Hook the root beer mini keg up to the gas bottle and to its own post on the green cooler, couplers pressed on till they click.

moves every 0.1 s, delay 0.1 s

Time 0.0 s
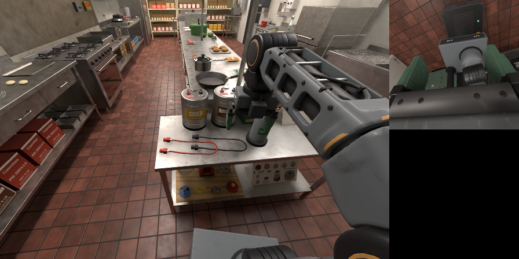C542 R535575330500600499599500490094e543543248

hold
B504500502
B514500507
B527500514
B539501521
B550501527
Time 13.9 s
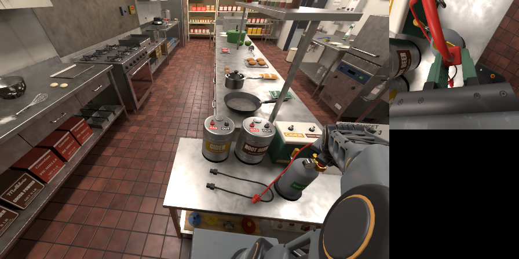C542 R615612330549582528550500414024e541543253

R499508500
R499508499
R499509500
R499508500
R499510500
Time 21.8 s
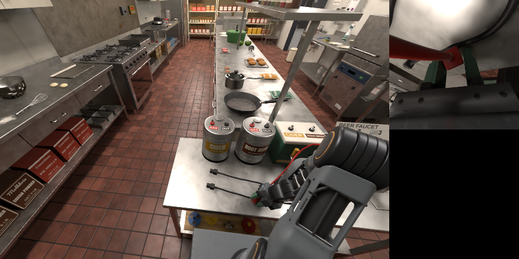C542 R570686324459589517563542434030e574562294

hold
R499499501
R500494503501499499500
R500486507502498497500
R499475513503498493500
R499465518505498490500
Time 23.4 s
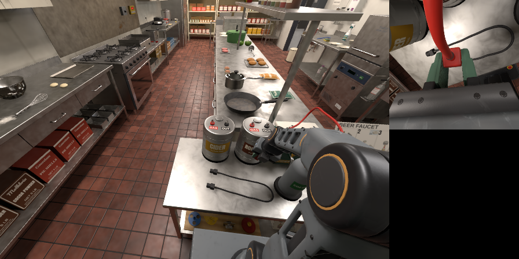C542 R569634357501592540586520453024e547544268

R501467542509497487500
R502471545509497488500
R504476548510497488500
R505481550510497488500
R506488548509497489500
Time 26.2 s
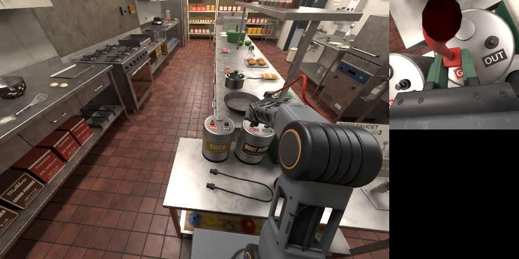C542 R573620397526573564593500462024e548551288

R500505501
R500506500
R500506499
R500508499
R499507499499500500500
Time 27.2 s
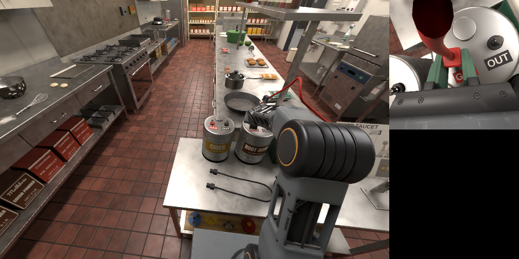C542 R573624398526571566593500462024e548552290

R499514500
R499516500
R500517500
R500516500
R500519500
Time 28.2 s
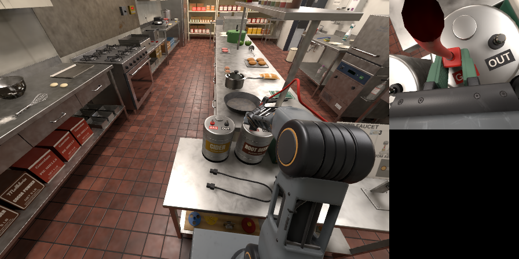C542 R573625397527570567593500462024e548552290

hold
hold
R500499502
R500497501
hold
hold
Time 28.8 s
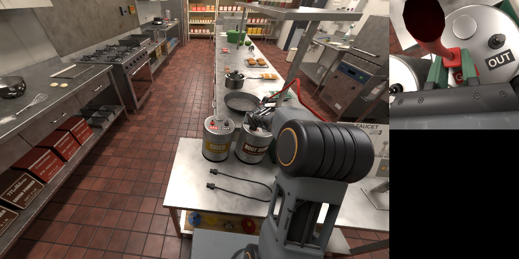C542 R573625397527570566593500462024e548552290

R500500500500500500500
hold
hold
hold
R500500500500500500534
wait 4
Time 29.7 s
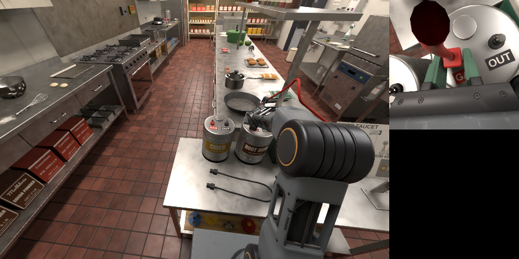C542 R573625397527570566593500462038e548552290

hold
hold
hold
hold
R498498498500501501500
R496495495499503503500
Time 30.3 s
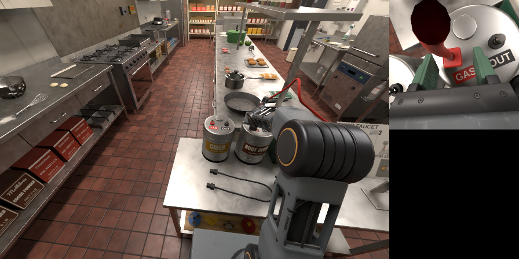C542 R573625397527570566592501462058e548551289

R493493489498505507500
R490493483496508510500
R487495479495510513500
R486498478495511514500
R486501478494511514500
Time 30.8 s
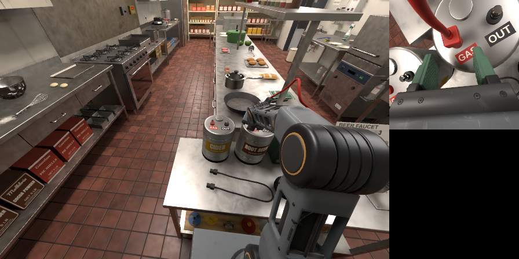C542 R567622388522579557584514448058e547548283

R486504479494511515500
R485507480494510515500
R486510482494510515500
R486512483494510515500
R486515484494510515500
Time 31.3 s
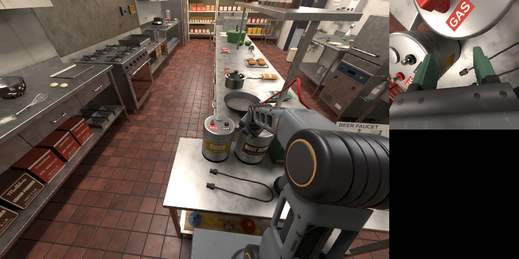C542 R559626377509589545566528431058e546547279

R486516485494510515500
R486518486494510516500
R485520488494509516500
R485521489494509515500
R485522490493509516500
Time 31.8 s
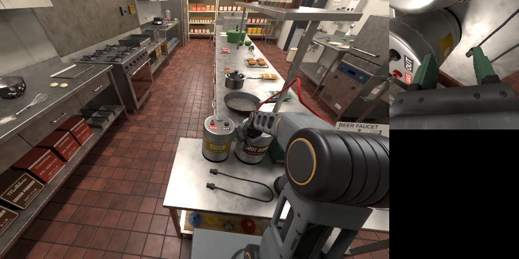C542 R552636370490593535543536417058e546548280

R485522491494509516500
R484522491494508516500
R483522492494509516500
R484522493494509516500
R483523494494509516500
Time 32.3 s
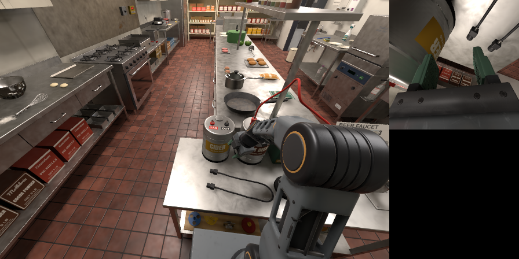C542 R543648366468591528518535408058e548550287

R483522495494508516500
R482521495495508516500
R482521496495508516500
R482520497494508516500
R482519498494509516500
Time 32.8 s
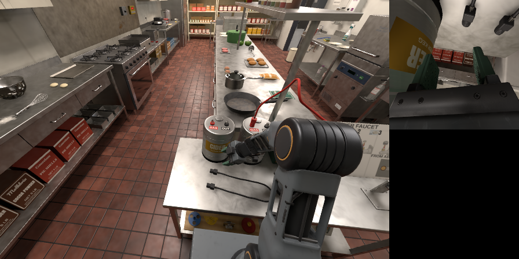C542 R533659364447581525494526404058e550555296

R482518497495509516500
R482517497495508515500
R483516499495507514500
R487512500496506511500
R492507499498504508500
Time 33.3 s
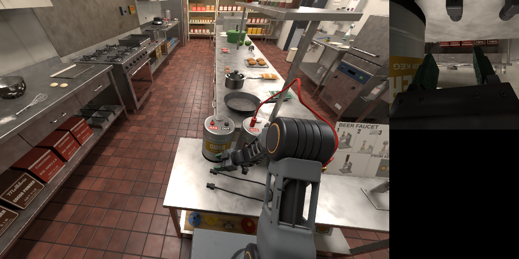C542 R524668363431568527475513404058e552562305

R496503499499502504500
hold
hold
hold
R500506500498500499488
R500513501496500499500
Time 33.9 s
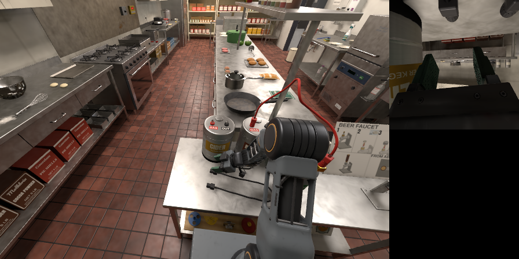C542 R523669363429565527473511404058e552564307

R500523502494500498500
R500530502492499498500
R500532501493500498500
R501529500496500498500
R501520500
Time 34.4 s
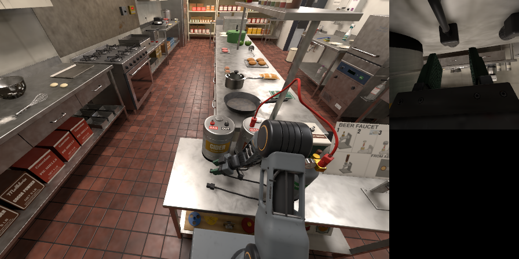C542 R523682363432570519474501403046e552573316

R500512500
R500506500
hold
hold
hold
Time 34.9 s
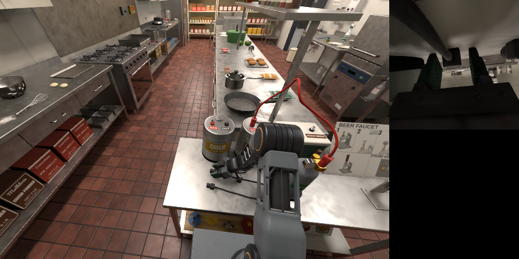C542 R523687364432571519474501403046e553576318

R500499500500500500460
R500500500500500500460
R500500500500500500460
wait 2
R500500500500500500464
hold
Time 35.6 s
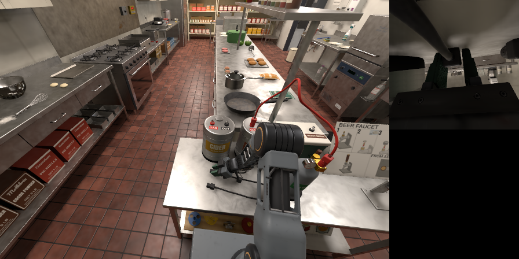C542 R523687364432571519474501403025e553576318

hold
R502498500
R505494500501498498500
R509487499503496494500
R514479499505494491500
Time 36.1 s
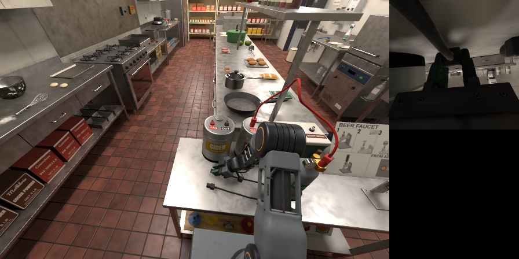C542 R525684363434573518477503403024e553573316

R519472498506491489500
R521468498507490487500
R521466499507490486500
R521465499507490486500
R521465500507490486500
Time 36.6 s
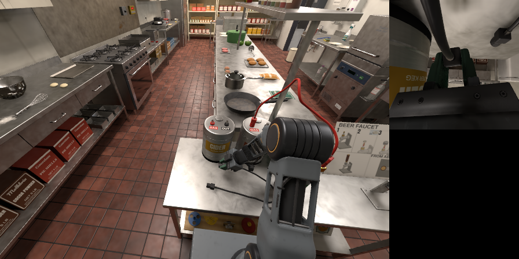C542 R536668363449584518496519402024e552560302

R520465500507490486500
R519465501506489486500
R520464502506489486500
R520465503507490486500
R519465503507490486500
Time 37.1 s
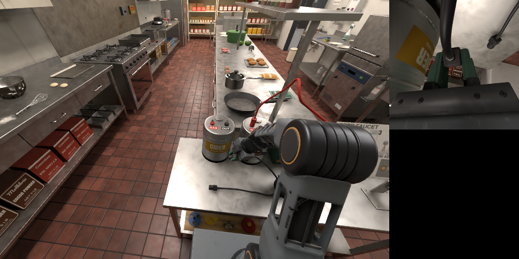C542 R547649363468592522521530407024e550551287

R518467504506490486500
R519468506506490485500
R520470508506490485500
R520472510507490485500
R520474511507490486500
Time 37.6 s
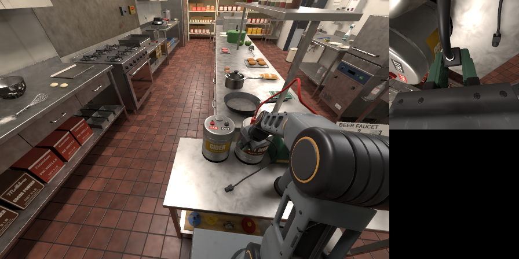C542 R557633367488595530546532417024e548547278

R520477512506490486500
R522478514506490485500
R523481516506490485500
R523484517506490485500
R523487518506490485500
